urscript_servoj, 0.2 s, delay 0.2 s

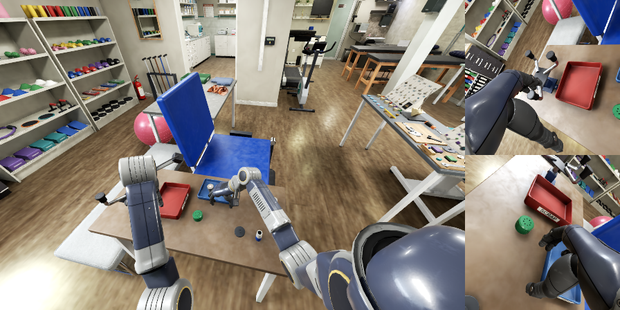R joints 20 28 -25 73 39 -74 -51, 544 -138 886, 0 -1 -100, 60 80 -1, 69, tips 15 5 125, 24 89 126, 6 88 126, -10 40 66, -21 39 59. L joints -40 43 27 94 -38 -97 17, 548 101 1078, 0 0 -100, -94 -34 0, 96, tips 15 12 123, 21 -106 124, 4 -106 125, -13 -107 122, -28 -104 102. Torso joints 687. Base. Camera 114 -30 1557, 71 -26 -65, -35 -94 0
servoj([0.3522, 0.4821, -0.4374, 1.2775, 0.6854, -1.2962, -0.8896]) # right
rq_move(73) # right
set_thumb([0.015, 0.005, 0.125]) # right
set_index([0.024, 0.089, 0.126]) # right
set_middle([0.006, 0.088, 0.126]) # right
set_ring([-0.010, 0.040, 0.066]) # right
set_little([-0.021, 0.039, 0.059]) # right
servoj([-0.6965, 0.7449, 0.4648, 1.6489, -0.6591, -1.6856, 0.3000]) # left
rq_move(0) # left
set_thumb([0.015, 0.012, 0.123]) # left
set_index([0.021, -0.106, 0.124]) # left
set_middle([0.004, -0.106, 0.125]) # left
set_ring([-0.013, -0.107, 0.122]) # left
set_little([-0.028, -0.104, 0.102]) # left
set_torso([0.687])
set_base([0.000, 0.000, 0.0000])

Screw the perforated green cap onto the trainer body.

servoj([0.1174, 0.5761, -0.4813, 1.1342, 0.6622, -1.1457, -0.7240]) # right
set_middle([0.006, 0.089, 0.126]) # right
set_little([-0.021, 0.039, 0.060]) # right
servoj([-0.6967, 0.7450, 0.4649, 1.6499, -0.6588, -1.6862, 0.2998]) # left
set_base([0.000, 0.000, -0.0001])
